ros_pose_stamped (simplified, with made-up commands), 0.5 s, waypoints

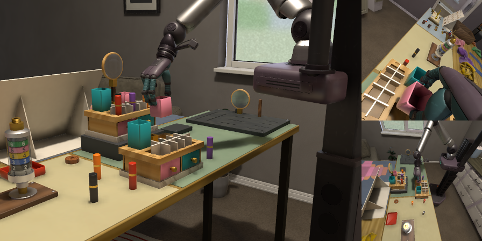R 390 323 210, -6 -5 -100, -15 99 -4, 49, tips 15 12 124, 24 76 125, 6 76 125, -10 43 56, -22 42 51. Base. Camera -599 1088 452, 73 -64 -24, -65 -76 1
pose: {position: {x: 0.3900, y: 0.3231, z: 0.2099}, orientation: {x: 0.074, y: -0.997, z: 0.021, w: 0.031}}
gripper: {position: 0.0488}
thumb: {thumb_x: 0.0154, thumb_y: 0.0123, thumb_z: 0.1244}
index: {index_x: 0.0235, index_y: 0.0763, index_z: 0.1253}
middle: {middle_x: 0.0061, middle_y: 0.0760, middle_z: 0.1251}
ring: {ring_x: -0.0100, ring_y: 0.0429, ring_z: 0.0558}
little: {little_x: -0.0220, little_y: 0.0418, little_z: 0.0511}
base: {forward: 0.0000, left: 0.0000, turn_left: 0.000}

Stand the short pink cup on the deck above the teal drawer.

pose: {position: {x: 0.4005, y: 0.3005, z: 0.1358}, orientation: {x: 0.104, y: -0.993, z: 0.040, w: 0.032}}
gripper: {position: 0.0343}
thumb: {thumb_x: 0.0160, thumb_y: 0.0272, thumb_z: 0.1226}
index: {index_x: 0.0228, index_y: 0.0690, index_z: 0.1243}
middle: {middle_x: 0.0059, middle_y: 0.0676, middle_z: 0.1231}
ring: {ring_x: -0.0101, ring_y: 0.0432, ring_z: 0.0556}
little: {little_x: -0.0216, little_y: 0.0419, little_z: 0.0512}
base: {forward: 0.0001, left: -0.0005, turn_left: 0.000}
